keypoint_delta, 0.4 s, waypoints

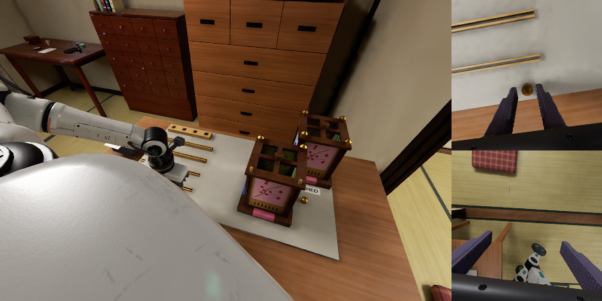R 632 121 -268, 0 100 0, -38 0 -92, 128. L -180 578 354, 0 100 0, 95 0 -33, 35. Base. Head 46 45. Camera 622, 0 70 71, 100 0 0

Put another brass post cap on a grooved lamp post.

R500500500500500501501500500 L501513500467501511532501488 B500500500 E499500
